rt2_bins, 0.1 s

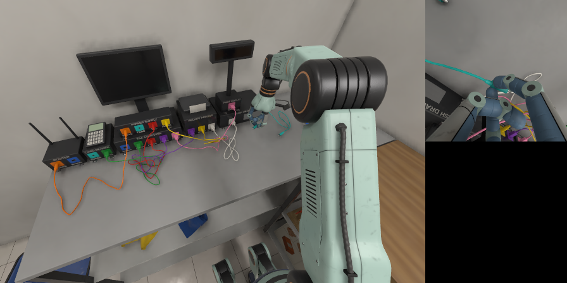R 513 -203 112, -4 10 -99, -34 94 10, 16, tips 0 28 102, 10 -2 144, -10 -2 143. Base. Head -21 47. Camera 57 182 603, 64 -24 -73, -35 -94 0

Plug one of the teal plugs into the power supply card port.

0 127 146 129 128 129 114 218 128 128 128 128 128 128 128 128 128 128 128 128 128 128
